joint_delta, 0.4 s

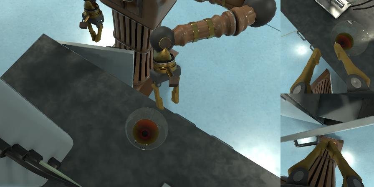R joints 114 19 60 135 -114 -56 -54, 329 -26 361, 28 21 -94, -1 -97 -22, 0. L joints 144 59 46 114 76 86 -72, 487 412 553, 41 46 -79, 84 -52 14, 41. Torso joints 270. Camera 769 454 1271, -33 -17 -93, -54 84 4

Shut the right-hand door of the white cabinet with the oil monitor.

R436478467483399485537500 L574578513613515592510506
